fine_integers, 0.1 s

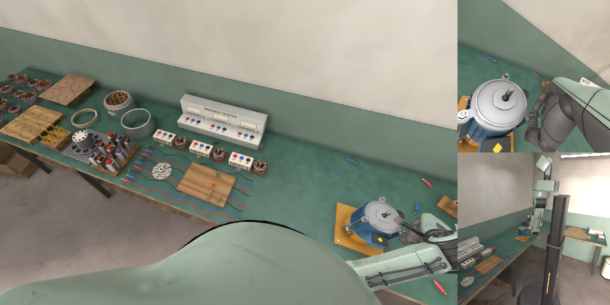R 475 -496 185, 3 -3 -100, 83 -56 4, 6, tips 22 38 129, 24 75 131, 8 53 89, -13 49 80. Base. Head 19 54. Camera 99 24 923, 55 19 -81, 33 -94 0
47503,-49605,18501,27428,14493,272,620,2209,3836,12859,2365,7457,13063,831,5275,8929,-1337,4867,7960,0,0,0,3360,9497

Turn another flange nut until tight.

47953,-49349,18285,26002,16953,328,627,2220,3832,12853,2425,7479,13040,829,5283,8949,-1336,4814,7894,-4,0,-3,3333,9502
